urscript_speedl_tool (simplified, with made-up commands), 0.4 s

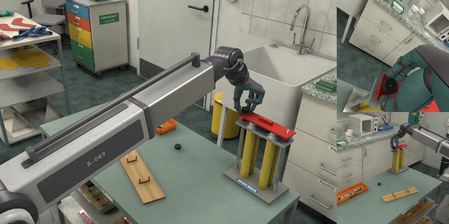R 270 544 1003, 1 100 0, 86 0 51, 33, tips 15 23 122, 24 71 123, 6 72 123, -8 30 74, -18 31 67. Base. Camera 818, 1 49 87, 100 -2 0

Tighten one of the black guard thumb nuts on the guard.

speedl(in_tool([-0.001, -0.001, 0.001, 0.02, -0.01, -1.97]), a=5)
rq_move(165)
set_thumb([0.000, 0.000, 0.000])
set_index([0.000, 0.000, 0.000])
set_middle([0.000, 0.000, 0.000])
set_ring([-0.002, 0.002, 0.005])
set_little([0.000, 0.003, 0.004])
set_base([0.000, 0.000, 0.000])
